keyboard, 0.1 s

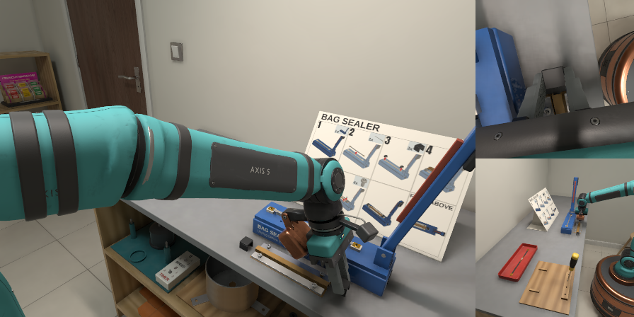R 222 477 436, 29 93 -23, -61 0 -79, 25. Base. Camera 518, 1 42 91, 100 -2 0

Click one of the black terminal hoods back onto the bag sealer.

> d2 r15 w4 x25
